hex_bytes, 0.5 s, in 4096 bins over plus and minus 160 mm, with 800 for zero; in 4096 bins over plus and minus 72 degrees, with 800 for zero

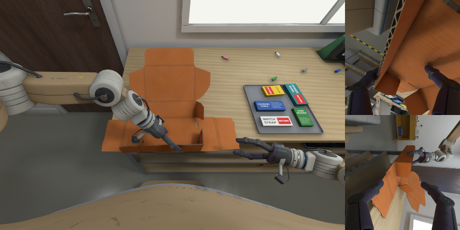R 234 512 180, -92 23 31, -22 -97 8, 84, tips 0 -51 146, 0 50 147. L -4 542 220, 51 86 -7, -46 34 82, 93, tips 0 58 145, 0 -52 146. Base. Head 0 58. Camera 1400, 0 85 52, 100 0 0

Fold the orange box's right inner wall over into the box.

85D2ED7BC8107E18A655A800800800800800800800800800800800800615800800800800800800800800800800800
